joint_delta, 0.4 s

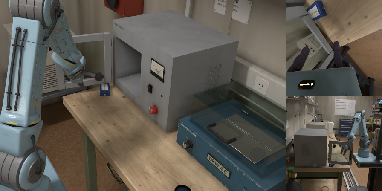R joints -35 18 15 126 -56 11 -49, 394 345 1002, 38 33 -86, -49 -72 -49, 70. Torso joints 521. Camera -26 -685 1646, 48 70 -53, 84 -55 4

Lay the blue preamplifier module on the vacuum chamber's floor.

R443532311498409281229500
